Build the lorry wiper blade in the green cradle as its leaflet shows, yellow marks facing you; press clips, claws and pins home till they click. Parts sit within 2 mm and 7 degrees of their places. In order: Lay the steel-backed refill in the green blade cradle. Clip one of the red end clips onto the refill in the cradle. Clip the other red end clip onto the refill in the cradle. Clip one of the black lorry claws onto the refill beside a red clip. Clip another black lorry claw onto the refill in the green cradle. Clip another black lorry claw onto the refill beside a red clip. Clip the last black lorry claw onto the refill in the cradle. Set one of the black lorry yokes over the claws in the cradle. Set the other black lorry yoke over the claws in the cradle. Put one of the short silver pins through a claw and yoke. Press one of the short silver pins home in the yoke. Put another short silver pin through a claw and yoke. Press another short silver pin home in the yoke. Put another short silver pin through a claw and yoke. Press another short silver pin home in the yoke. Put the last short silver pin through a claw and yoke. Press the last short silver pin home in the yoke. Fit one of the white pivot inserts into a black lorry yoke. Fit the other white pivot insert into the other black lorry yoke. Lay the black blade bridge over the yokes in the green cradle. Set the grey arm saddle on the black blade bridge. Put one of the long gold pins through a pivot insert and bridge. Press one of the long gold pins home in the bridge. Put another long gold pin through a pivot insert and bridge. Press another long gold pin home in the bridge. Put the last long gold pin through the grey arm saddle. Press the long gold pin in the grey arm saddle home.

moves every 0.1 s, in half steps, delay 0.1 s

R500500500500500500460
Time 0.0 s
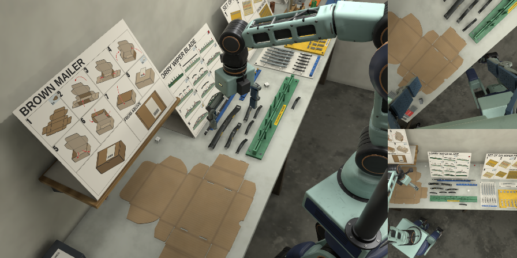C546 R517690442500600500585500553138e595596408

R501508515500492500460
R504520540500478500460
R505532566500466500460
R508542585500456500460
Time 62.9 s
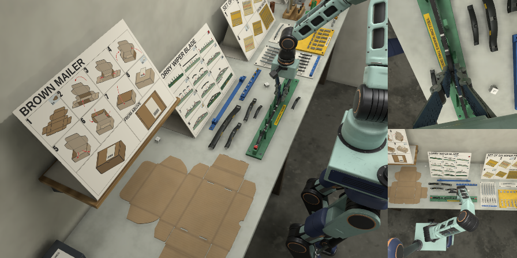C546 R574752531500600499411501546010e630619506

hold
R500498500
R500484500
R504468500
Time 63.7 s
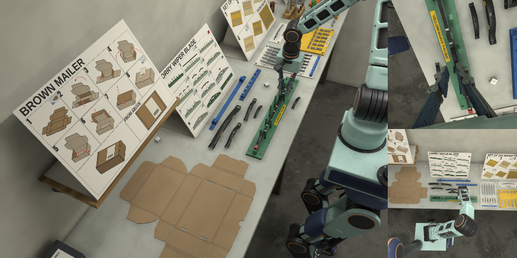C546 R580744532500600500412500548020e636615500

R560546509500508500500
R538546504500506500500
R517528503
R505510502
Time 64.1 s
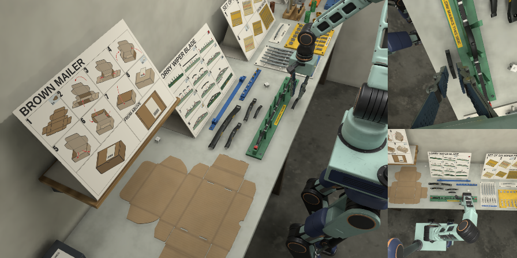C546 R592752533499600499415500553021e641617501

hold
hold
R499520498
R499538498
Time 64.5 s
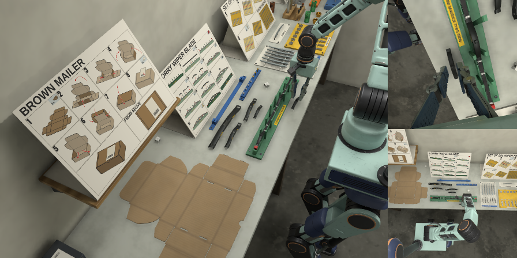C546 R593753533500600499416500554021e641617502

R499534498
R498518501502500499500
R500508500
hold
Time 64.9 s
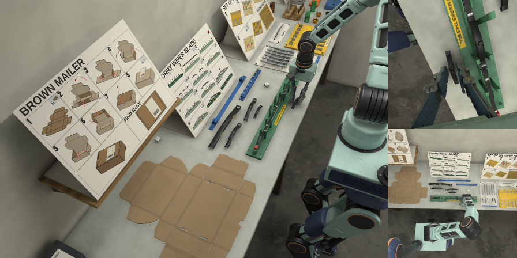C546 R593759533500600499415500553021e639620506

hold
R500498500500500500478
hold
R500500500
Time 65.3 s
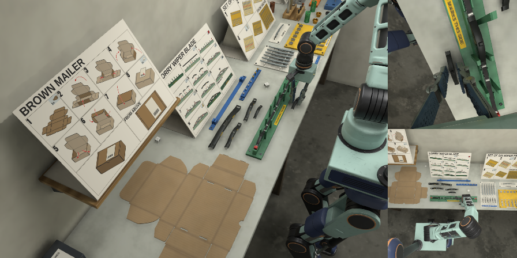C546 R592760533500600499415500553018e639620506

hold
hold
hold
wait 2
R500492500
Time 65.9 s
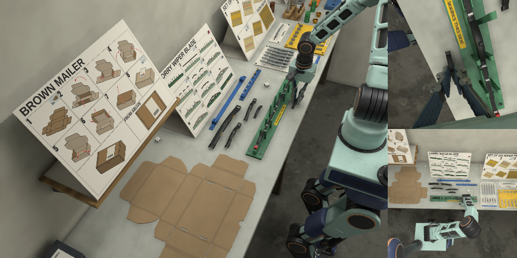C546 R593760533500600499415500553010e639620506

R499480503
R498462519500498500500
R493448537500496500500
R490442554500496500500e520502495
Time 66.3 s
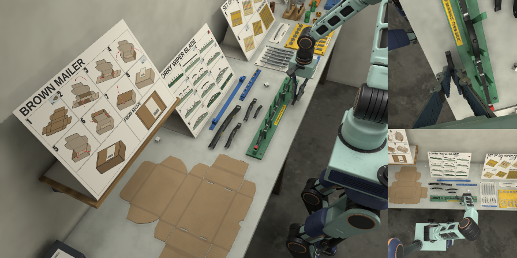C546 R592754536500600500415500553010e640618504

R487442564499494498500
R485458574499492498500
R484476577500492500500
R488504559502494499500
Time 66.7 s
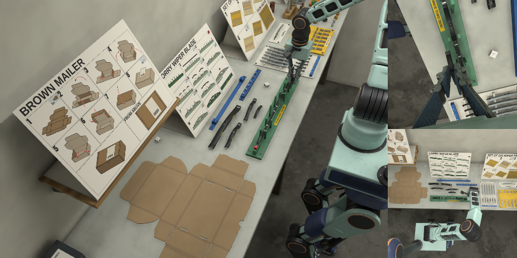C546 R589743550501600499412501548010e643620504

R493522537503496501500
R497518517
R500506504
R500500500
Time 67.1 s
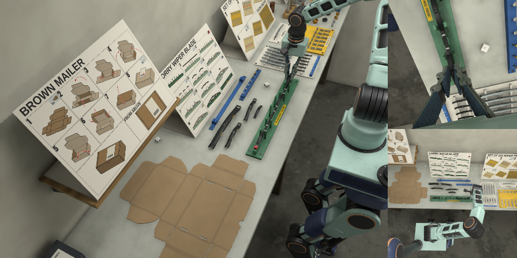C546 R588746557500600500411501546010e642625510

hold
R500502500
R500510500
R500520500499498498500
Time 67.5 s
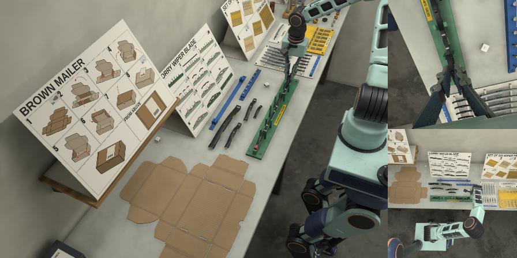C546 R588746557500600500411500546010e642625510

R500522500
R500518500
R500512500
R500512500
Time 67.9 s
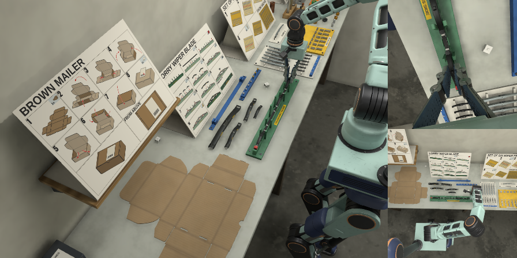C546 R588750557501600500411501545010e641627512

R500514500
R500516500
R500520500
R502524499
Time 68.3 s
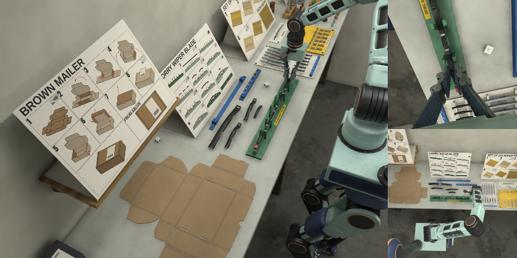C546 R588752557501600500411501545010e640628513

R503524501
R503522501498500501500
R501514502
R500504500
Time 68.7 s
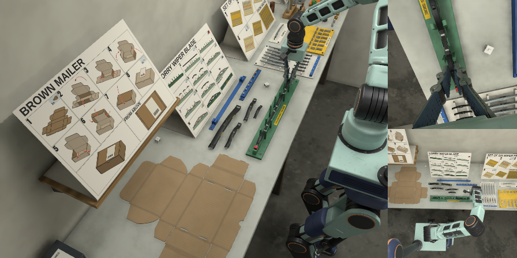C546 R588752557501600500411501545010e640628513

R500502500
hold
hold
R500502500500500500510
R500502500500500500508
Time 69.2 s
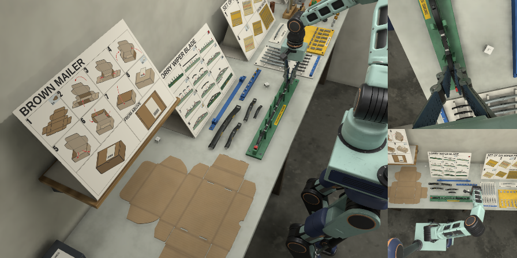C546 R588752557501600500411501545010e640628513

hold
hold
R501490502
R500476500
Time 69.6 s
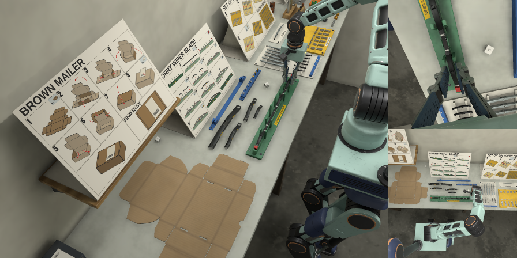C546 R588752557501600500411501545018e640628513

R490466489e506486486
R472466474e495482485
R454476455
R436488442
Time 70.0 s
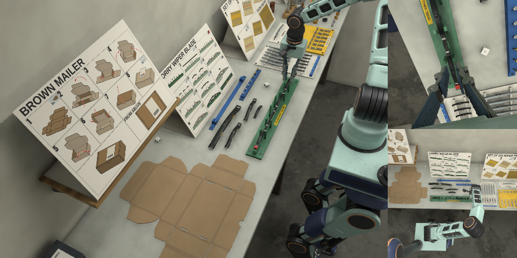C546 R585746555501600500411501545018e640625510

R429496435498500501500
R428498433
R429502432
R430512434
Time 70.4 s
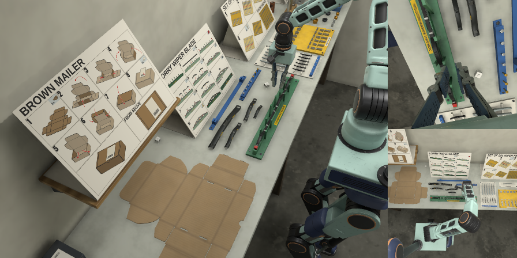C546 R571744541501600499411501545018e631621508

R432522437e452508510
R435528438
R446532448
R462534463
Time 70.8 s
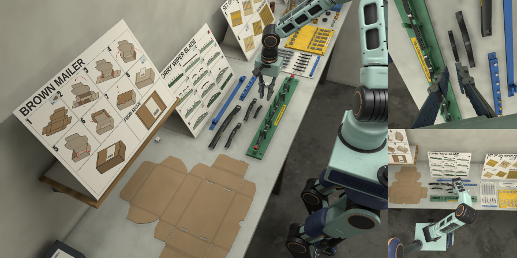C546 R556748527501600499411501545018e620621509

R476526478
R491512491
hold
hold
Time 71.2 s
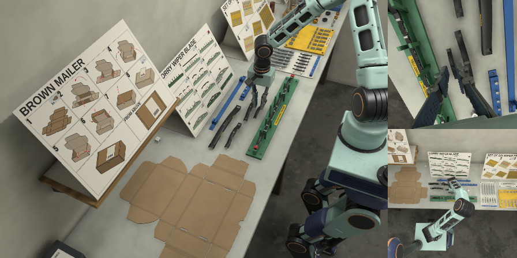C546 R551753522501600499411501546018e613623510

hold
R499518503
R499536503499500503500
R498534501
